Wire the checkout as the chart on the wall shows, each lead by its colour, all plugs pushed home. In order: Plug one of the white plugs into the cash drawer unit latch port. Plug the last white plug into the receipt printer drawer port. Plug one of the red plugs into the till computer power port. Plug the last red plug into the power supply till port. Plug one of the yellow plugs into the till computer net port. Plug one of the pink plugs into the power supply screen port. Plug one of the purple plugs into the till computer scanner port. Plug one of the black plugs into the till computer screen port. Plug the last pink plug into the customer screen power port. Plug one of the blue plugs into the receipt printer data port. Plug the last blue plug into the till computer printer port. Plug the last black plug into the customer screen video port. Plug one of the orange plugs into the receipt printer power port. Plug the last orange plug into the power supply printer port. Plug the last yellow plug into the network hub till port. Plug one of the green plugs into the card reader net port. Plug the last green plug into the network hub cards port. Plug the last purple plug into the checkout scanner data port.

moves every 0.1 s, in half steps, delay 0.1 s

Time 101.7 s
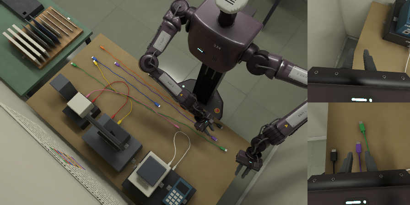C570 R581863330549576457434500424029e491775401 L600823267472576442410500544023e679737344

R532544472501500502500
R519534486
R504524499
R497516503
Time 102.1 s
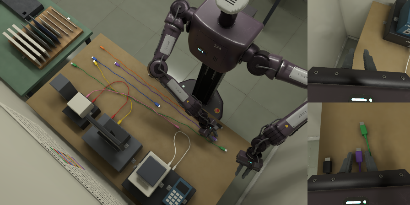C570 R587872325548577458435500424029e502781397 L601823267472576442410500544023e679737344

R497508503 L498496504
R500504503
hold
R501500504501500502471
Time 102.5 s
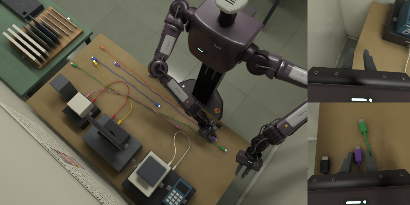C570 R586874325548577458434500424029e503783398 L600823267472576442410500544023e679737344

hold
hold
hold
hold
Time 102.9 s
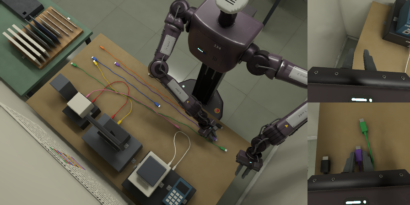C570 R587874325548577458435500424017e503783397 L600823267472576442410500544023e679737344

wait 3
R483472493498506501500
R466442482497514500500
R448418477499520498500e457450503
R433406479499524498500e451446508
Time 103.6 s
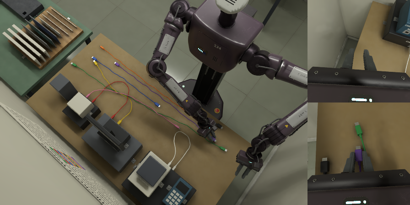C570 R583868323546577455431499428017e499780398 L600823267472576442410500544023e679737344

R414418493500532500500e439458527
R396442514500542500500
R386468534500546500500
R381486549500548500500
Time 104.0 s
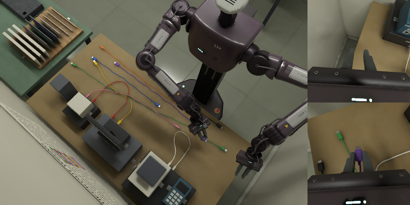C570 R564851321533576445415499448017e485770404 L600823267472576442410500544023e679737344

R380494555500548500500
R380496555500548500500
R380496555500548500500
R379498556500548500500
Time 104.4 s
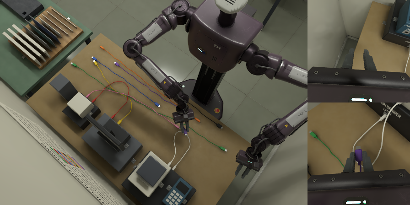C570 R537848331512576436402500482017e471769420 L600823267472576442410500544023e679737344

R379498556501548502500
R379496556501550502500e472490562
R380494557500548500500
R380496557500548500500
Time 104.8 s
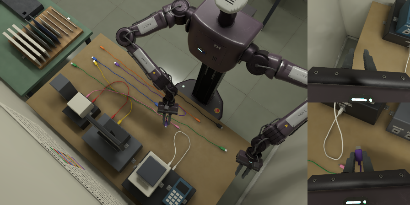C570 R510848343487576437402500519017e463768436 L600823267472576442410500544023e679737344

R379508553501546502500
R379520545501544502500
R383538528500536500500
R392558510500528500500
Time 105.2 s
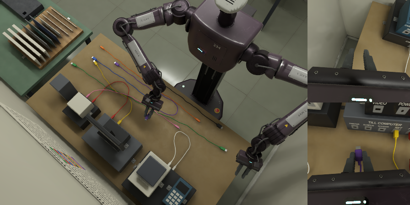C570 R483849354466577445415499552017e460767450 L600823267472576442410500544023e679737344

R403570484498520501500e507516475
R419574465498512501500
R444556461
R469536471500500500500
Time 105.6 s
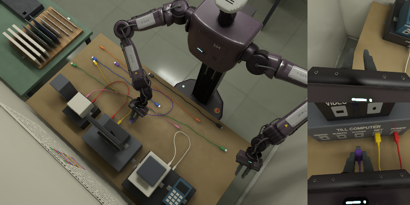C570 R461864351457576452424499566017e461771447 L600823267472576442410500544023e679737344

R488514486
R499502498
hold
hold
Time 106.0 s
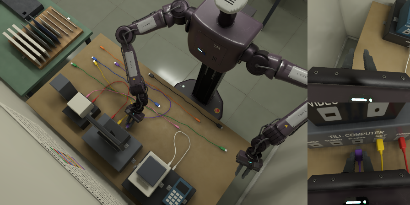C570 R457869346457576452425499566017e463773443 L600823267472576442410500544023e679737344

hold
R499498498
R496496495
R493496495
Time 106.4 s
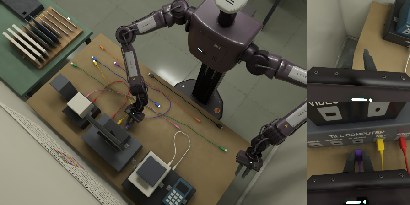C570 R457869346457577452424499566017e463774442 L600823267472576442410500544023e679737344

R492498497
R493498495
R493498495
R493498495
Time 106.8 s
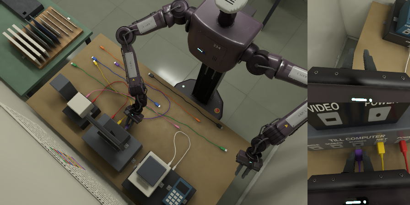C570 R455869344457576452424499566017e463774441 L600823267472576442410500544023e679737344

R493498495
R495496494
R492496494
R489496491
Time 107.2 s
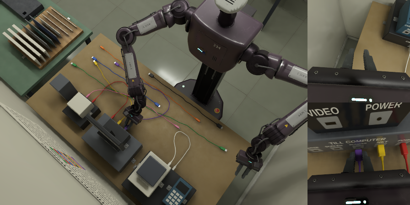C570 R454869343458577452424499565017e463774440 L600823267472576442410500544023e679737344

R487496488
R485496486
R484498485
R483498483
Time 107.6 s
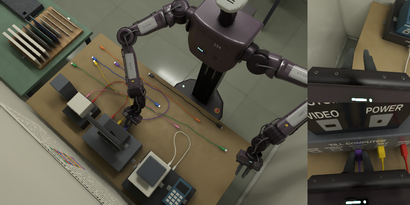C570 R454869343458578453424499565017e464774439 L600823267472576442410500544023e679737344

R498500501500500500500
R498498501498500501500
hold
hold
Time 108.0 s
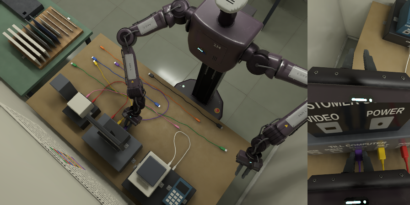C570 R453869342458577453424499565017e464774439 L600823267472576442410500544023e679738344

R499498498
hold
R500498503500500500500
hold
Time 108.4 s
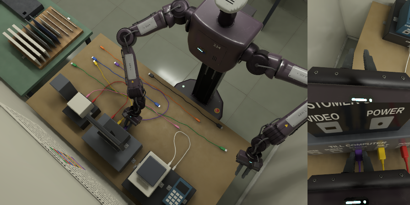C570 R453869342458577453424499565017e464774439 L600823267472576442410500544023e679737344

hold
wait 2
R500500503500500500512
hold
hold
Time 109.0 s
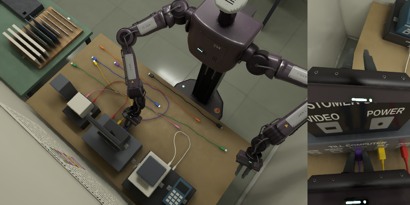C570 R453869342458578453424498565017e464774439 L600823267472576442410500544023e679737344

hold
hold
R500498503
R507486508497500500500 L493500517500504500500
